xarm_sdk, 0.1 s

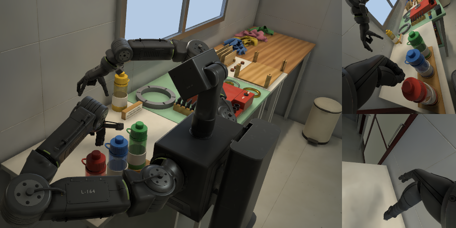R 543 -90 1073, 0 0 -100, 77 64 0, 81, tips 13 -11 103, 20 89 104, 6 90 105, -8 34 56, -18 33 50. L 346 103 1044, 0 -1 -100, -57 82 -1, 0, tips 15 -40 103, 20 -45 105, 6 -38 103, -8 -37 47, -19 -35 43. Base. Camera -254 817 1736, 39 -77 -51, -85 -52 13
right.set_servo_cartesian([543.2, -89.9, 1072.9, 179.9, 0.1, 130.0])
right.set_gripper_position(850)
right.move_thumb(12.8, -10.8, 103.1)
right.move_index(20.0, 89.2, 104.3)
right.move_middle(5.8, 90.0, 105.2)
right.move_ring(-7.9, 33.8, 55.8)
right.move_little(-17.5, 33.1, 50.0)
left.set_servo_cartesian([345.8, 102.9, 1044.2, -179.5, -0.1, -145.0])
left.set_gripper_position(0)
left.move_thumb(14.6, -40.3, 103.0)
left.move_index(20.3, -45.2, 105.4)
left.move_middle(5.7, -38.0, 103.4)
left.move_ring(-8.2, -36.5, 46.7)
left.move_little(-18.7, -34.9, 42.7)
base.move(0.0, 0.0, 0.0)

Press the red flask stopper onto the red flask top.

right.set_servo_cartesian([543.6, -90.5, 1072.3, 180.0, 0.1, 130.0])
right.move_thumb(12.8, -10.3, 103.5)
right.move_index(20.0, 89.2, 104.5)
right.move_middle(5.7, 89.5, 105.1)
right.move_ring(-7.9, 33.8, 55.0)
right.move_little(-17.4, 33.1, 50.1)
left.set_servo_cartesian([345.9, 118.4, 1034.6, -180.0, 0.0, -145.1])
left.move_thumb(13.6, -47.3, 101.0)
left.move_index(19.3, -40.2, 103.4)
left.move_middle(4.7, -37.0, 103.4)
left.move_ring(-9.3, -37.5, 44.7)
left.move_little(-18.7, -35.9, 41.7)
base.move(0.0, -0.1, 0.0)
